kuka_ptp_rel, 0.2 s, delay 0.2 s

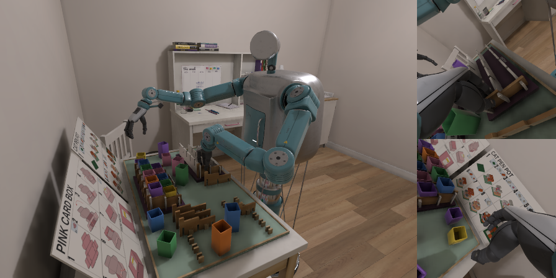R joints 76 19 -43 50 59 -69 -19, 694 -194 161, 0 0 -100, 83 56 0, 63, tips 15 8 124, 24 85 125, 7 85 125. L joints 54 39 -63 115 67 -65 -13, 407 70 70, 0 2 -100, -23 97 2, 3, tips 16 -36 124, 24 -53 126, 6 -55 125. Torso joints 297. Base. Camera 651 943 564, -27 -89 -37, -96 28 2

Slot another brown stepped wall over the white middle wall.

L: PTP_REL {A1 2.04, A2 0.28, A3 1.24, A4 1.75, A5 1.84, A6 -2.35, A7 1.60}
L: GRIP(10.8)
L: SET_thumb({thumb_x -0.3, thumb_y 4.2, thumb_z 0.2})
L: SET_index({index_x 0.0, index_y -4.7, index_z 0.0})
L: SET_middle({middle_x 0.1, middle_y -4.9, middle_z 0.1})
